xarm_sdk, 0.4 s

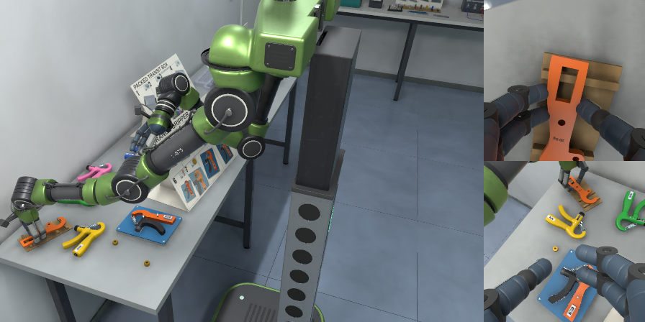R 435 113 309, 47 44 -76, 61 -79 -7, 22, tips 0 -20 146, 12 19 147, -12 19 147. L 738 315 25, 0 0 -100, 94 -35 0, 22, tips 0 19 144, 12 -21 147, -12 -19 146. Base. Camera -203 1043 1035, 25 -78 -57, -95 -32 3
right.set_servo_cartesian([434.7, 112.7, 308.6, -174.5, -39.9, 34.5])
right.set_gripper_position(150)
right.move_thumb(0.0, -20.4, 145.8)
right.move_index(11.5, 18.9, 146.9)
right.move_middle(-11.5, 18.9, 146.9)
left.set_servo_cartesian([738.0, 315.0, 24.9, 180.0, 0.0, 69.7])
left.set_gripper_position(149)
left.move_thumb(0.0, 18.8, 144.4)
left.move_index(11.5, -21.4, 146.8)
left.move_middle(-11.5, -19.3, 146.4)
base.move(0.0, 0.0, 0.0)

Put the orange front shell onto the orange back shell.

right.set_servo_cartesian([434.7, 112.7, 308.5, -174.5, -39.9, 34.5])
right.set_gripper_position(151)
right.move_index(11.5, 19.0, 146.8)
right.move_middle(-11.5, 19.1, 146.8)
left.set_servo_cartesian([726.2, 306.1, 73.9, 180.4, 0.3, 58.5])
left.set_gripper_position(50)
left.move_thumb(0.0, 4.1, 138.7)
left.move_index(11.5, -7.4, 141.7)
left.move_middle(-11.5, -7.8, 142.6)
base.move(0.1, -0.1, 0.0)
